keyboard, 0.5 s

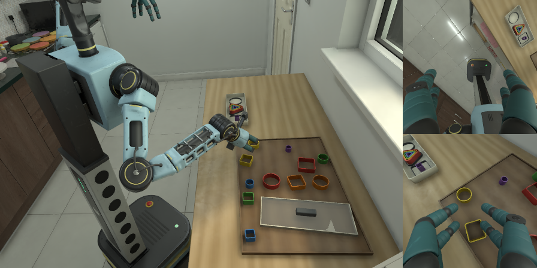R 106 687 824, 43 76 50, 75 1 -66, 39, tips 19 -28 131, 19 28 131, -19 27 131, -19 -27 131. L -282 298 1313, 0 100 0, 73 0 -68, 112, tips 19 66 131, 19 -66 131, -19 -66 131, -19 66 131. Base. Camera 775, -6 60 79, 99 10 0

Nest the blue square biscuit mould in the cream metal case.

R> a7 f1 s146 e22 L> w1
